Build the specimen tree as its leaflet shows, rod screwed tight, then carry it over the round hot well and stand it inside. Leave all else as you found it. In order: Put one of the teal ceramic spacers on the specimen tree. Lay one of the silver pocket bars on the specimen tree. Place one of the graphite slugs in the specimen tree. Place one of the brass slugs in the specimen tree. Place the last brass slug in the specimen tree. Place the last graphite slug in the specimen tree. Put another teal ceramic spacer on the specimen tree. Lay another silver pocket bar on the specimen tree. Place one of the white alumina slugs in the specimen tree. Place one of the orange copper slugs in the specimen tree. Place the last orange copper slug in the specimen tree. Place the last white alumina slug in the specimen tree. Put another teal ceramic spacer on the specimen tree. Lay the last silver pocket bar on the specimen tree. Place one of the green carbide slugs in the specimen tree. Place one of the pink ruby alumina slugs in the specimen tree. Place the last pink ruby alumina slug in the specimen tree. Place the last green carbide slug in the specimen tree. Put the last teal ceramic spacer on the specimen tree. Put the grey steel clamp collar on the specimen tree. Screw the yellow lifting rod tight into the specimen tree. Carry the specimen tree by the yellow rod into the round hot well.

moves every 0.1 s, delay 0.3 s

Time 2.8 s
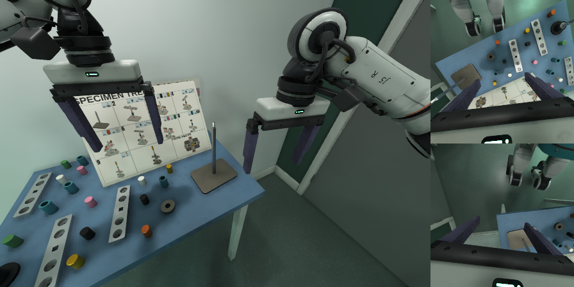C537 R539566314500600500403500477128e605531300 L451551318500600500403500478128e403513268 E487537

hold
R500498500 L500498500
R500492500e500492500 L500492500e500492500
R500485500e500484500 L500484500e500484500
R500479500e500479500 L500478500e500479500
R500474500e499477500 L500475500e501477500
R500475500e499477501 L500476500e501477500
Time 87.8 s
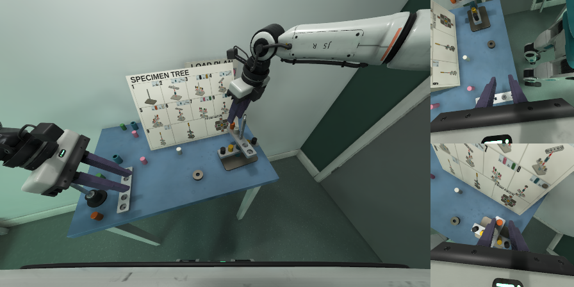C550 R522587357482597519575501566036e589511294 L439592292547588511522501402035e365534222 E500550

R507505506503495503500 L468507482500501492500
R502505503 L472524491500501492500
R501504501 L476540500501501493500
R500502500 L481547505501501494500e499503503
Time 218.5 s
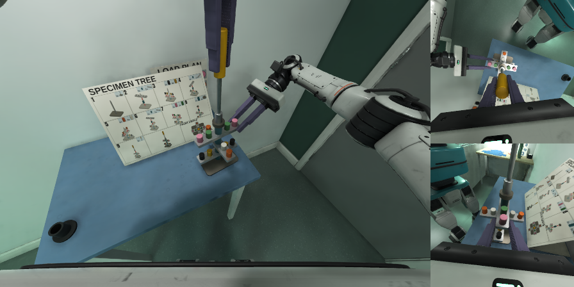C550 R519587343431557456447500585036e581543299 L505532334500600500430500428027e451491289 E500550

L500500499500555500500e500498499
L500500499500555500500
L500500499500551500500
L500500499500531500500
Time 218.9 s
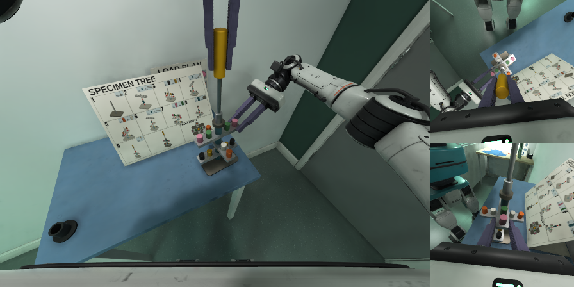C550 R519587343431557456447500585036e581543299 L505532334500600500400500504027e451492290 E500550

L500500499500511500500
hold
hold
L500500499500500500512
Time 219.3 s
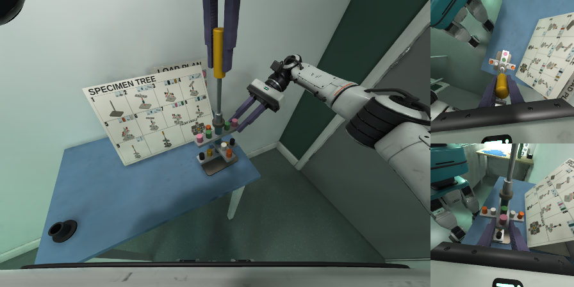C550 R519587343431557456447500585036e581543299 L505532334500600500419500558027e451493290 E500550

hold
hold
hold
L500500500500496500500
L500500501500477500500
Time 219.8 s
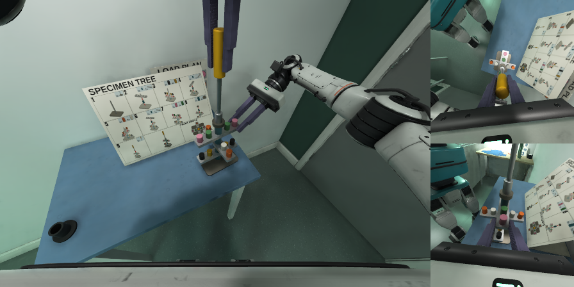C550 R519587343431557456447500585036e581543299 L505532334500600500419500559038e451493291 E500550

L500500500500457500500
L500500500500449500500e499493496
L500500500500448500500
L500499500500448500500
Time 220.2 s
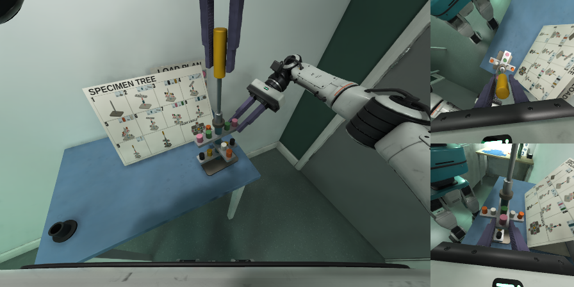C550 R519587343431557456447500585036e582543299 L505532334500600500407500538039e451493290 E500550

L500500500500447500500
L500500500500447499500
L500500500500448499500
L500500500500448500500e502494495
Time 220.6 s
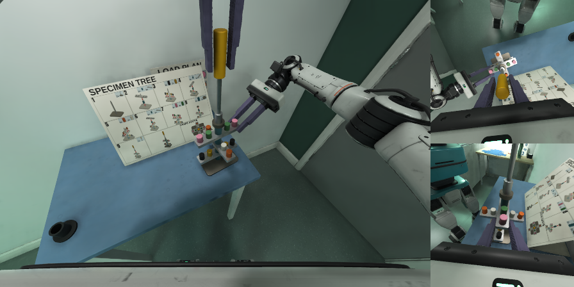C550 R519587343431557456447500585036e581543299 L505533334500600500409500459039e451490289 E500550

L500500500500447500500
L500499500500447500500
L500500501500448500500
L500500500500448500500
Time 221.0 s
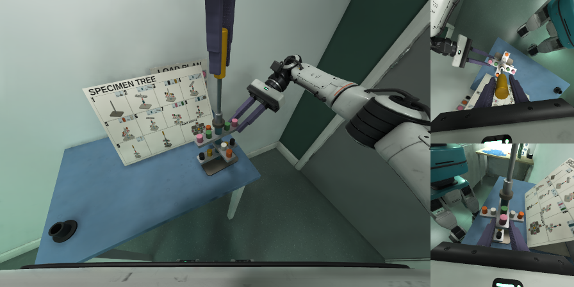C550 R519587343431557456447500585036e581543299 L505533334500600500467500406039e451488288 E500550

L500500500500448500500e501493495
L500500500500448500500
L500500500500448500500
L500500500500447500500
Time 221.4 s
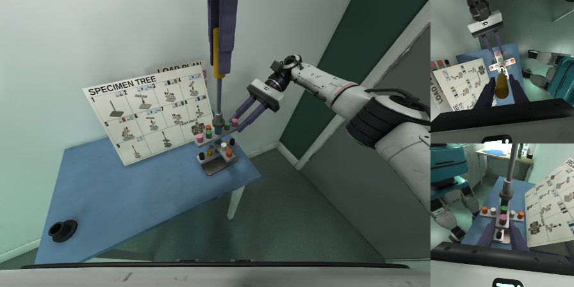C550 R519587343431557456447500585036e582543299 L505532334500600500546500411039e452486286 E500550

L500500500500447500500
L500500500500448500500e504493493
L500500500500448500500
L500500499500448500500
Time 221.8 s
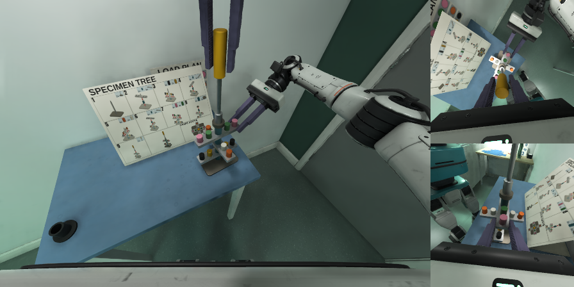C550 R519587343431557456447500585036e581543299 L505533334500600500596500472039e453484284 E500550

L500500500500448500500
L500500500500447500500
L500499500500447500500
L500500500500448500500
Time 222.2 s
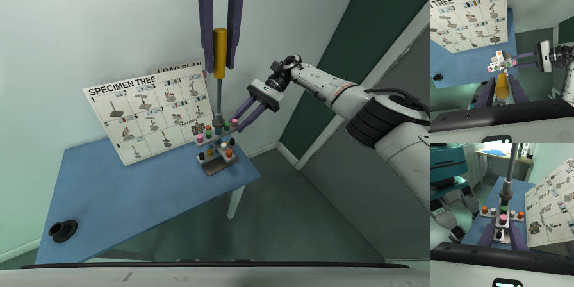C550 R519587343431557456447500585036e582543299 L505533334500600500586500550039e454481281 E500550

L500500500500452500500
L500500500500470500500
hold
L500500500499499500500
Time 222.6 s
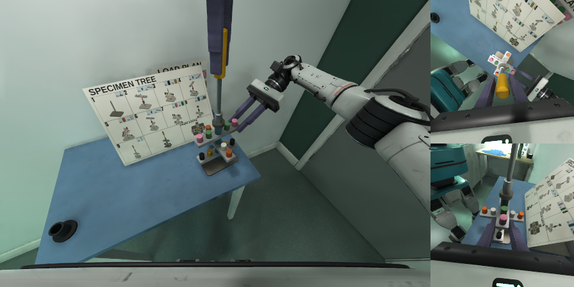C550 R519587343431557456447500585036e582543299 L505533334500600500524500597039e456479279 E500550

hold
hold
L500500500500500500476
hold
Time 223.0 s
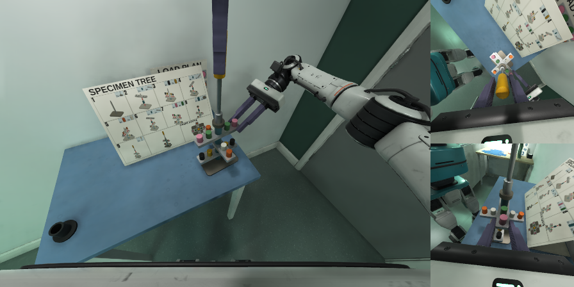C550 R519587343431557456447500585036e582543299 L505533334500600500506500600039e457479278 E500550

hold
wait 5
L500500499
hold
L500500499500504500500
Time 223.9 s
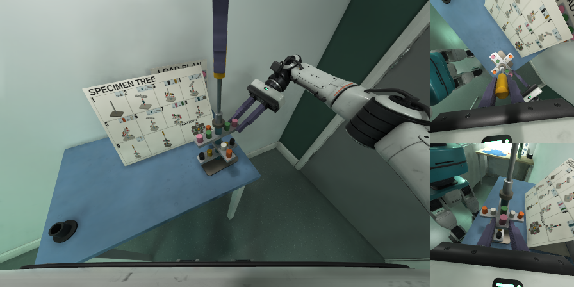C550 R519587343431557456447500585036e581543299 L505533334500600500506500600027e457479279 E500550

L500500499500522500500
L500500499500541500500
L500500499500550500500
L500500499500552500500
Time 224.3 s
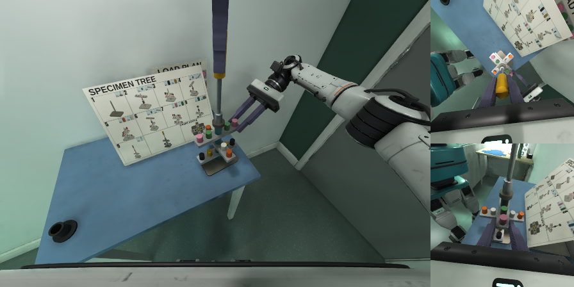C550 R519587343431557456447500585036e581543299 L505533334500600500513500599027e457479279 E500550

L500500499500552500500
L500500499500552500500
L500500499500552500500
L500500500500552500500
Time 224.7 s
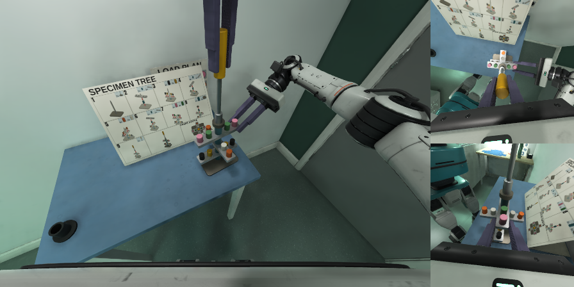C550 R519587343431557456447500585036e581543299 L505533334500600500577500564027e455481281 E500550

L500500500500552500500
L500500499500551499500
L500500499500551499500
L500500499500551499500
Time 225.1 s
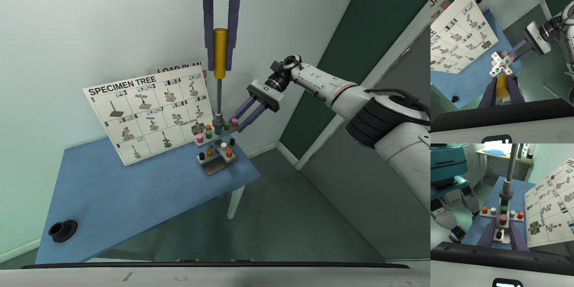C550 R519587343431557456447500585036e582543299 L505533334500600500599500489027e453484284 E500550

L501500500500551499500e498503502
L501500499500552499500
L501500499500552499500
L501500499500552499500
